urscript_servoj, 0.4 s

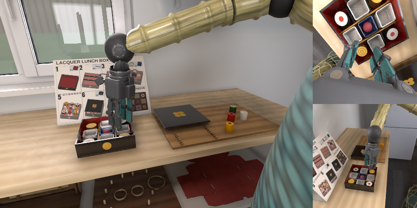R joints 118 0 75 98 -68 -67 41, 580 300 96, 7 9 -99, 78 -62 0, 42. Torso joints 525. Base. Camera 29 233 356, 93 -10 -36, -11 -99 -3
servoj([2.0512, -0.0037, 1.3030, 1.7160, -1.1902, -1.1766, 0.7073])
rq_move(160)
set_torso([0.525])
set_base([0.000, 0.000, 0.0000])

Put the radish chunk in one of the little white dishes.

servoj([2.1013, 0.0907, 1.2571, 1.7979, -1.1667, -1.1597, 0.9460])
rq_move(166)
set_base([0.000, 0.000, 0.0001])
